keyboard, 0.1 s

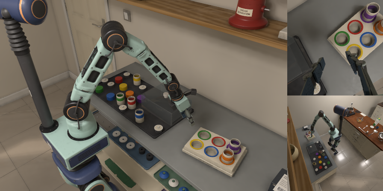R 190 897 1009, 34 93 15, 42 -1 -91, 65. Base. Camera 1865, -3 59 81, 100 5 0

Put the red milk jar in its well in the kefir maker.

> a19 f1 w19 q2
